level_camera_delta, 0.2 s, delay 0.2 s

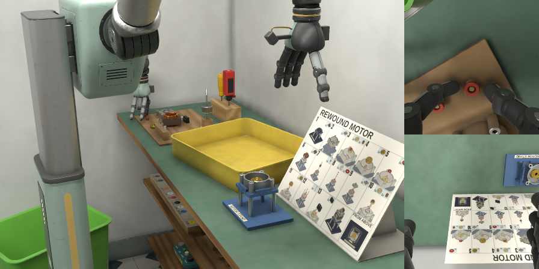R 220 300 1185, 0 100 0, -41 0 91, 126, tips 0 -75 145, 23 74 147, 0 74 147, -23 74 147. L -281 701 2360, 1 100 0, 26 0 97, 25, tips 0 22 145, 23 -101 130, 0 -21 146, -23 -100 131. Base. Camera 1528, -1 32 95, 100 3 0

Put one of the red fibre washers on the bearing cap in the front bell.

R500500500 L500501500500500500492t500496500i500498499m500504500r500498498 B500500500
